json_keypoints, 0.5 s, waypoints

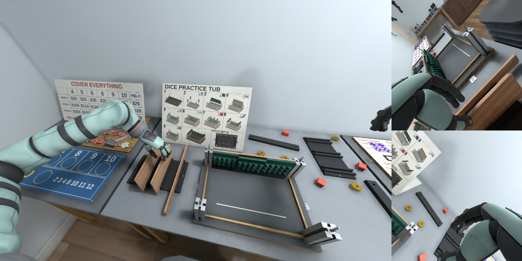R 429 -325 322, 0 0 -100, 100 0 0, 40, tips 12 13 105, 20 66 105, 6 66 105. L 430 220 123, 0 0 -100, 0 100 0, 22, tips 13 -22 105, 20 -56 105, 6 -57 105. Base. Camera 169 18 516, 72 17 -67, 20 -98 -3
{"right": {"points": [429.0, -324.7, 441.7, 398.4, -325.1, 321.9, 458.6, -324.8, 321.6], "thumb": [12.3, 12.7, 104.8], "index": [19.9, 65.5, 105.4], "middle": [5.6, 65.6, 105.2]}, "left": {"points": [429.4, 219.8, 243.0, 430.0, 240.9, 123.1, 429.8, 199.2, 123.0], "thumb": [12.6, -22.2, 104.6], "index": [20.0, -56.4, 104.9], "middle": [5.5, -56.6, 105.2]}, "base": [0.0, 0.0, 0.000]}

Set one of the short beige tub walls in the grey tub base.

{"right": {"points": [429.2, -324.5, 441.8, 398.4, -324.8, 321.9, 458.7, -324.5, 321.6], "thumb": [12.5, 12.5, 104.8], "index": [19.9, 65.6, 105.4], "middle": [5.5, 65.7, 105.2]}, "left": {"points": [429.7, 220.7, 219.2, 429.9, 237.5, 99.2, 429.8, 204.1, 99.2], "thumb": [12.7, -25.9, 104.6], "index": [20.0, -53.1, 105.1], "middle": [5.5, -53.0, 105.2]}}
